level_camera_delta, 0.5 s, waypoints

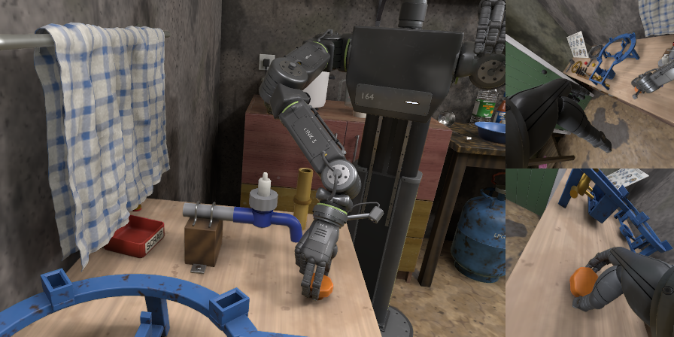R 150 441 557, 0 100 0, -52 0 -86, 52, tips 13 4 104, 20 69 105, 5 69 105, -8 36 47, -19 35 43. L 394 9 659, 0 100 0, 49 0 87, 81, tips 13 10 103, 18 -89 104, 3 -89 105, -11 -90 102, -24 -88 86. Base. Camera 1315, 2 36 93, 100 -6 0

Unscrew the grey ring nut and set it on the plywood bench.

R500467500500500500520t500492500i500513500m500513500r500498505l500499503 L500500500500500500500 B500500500
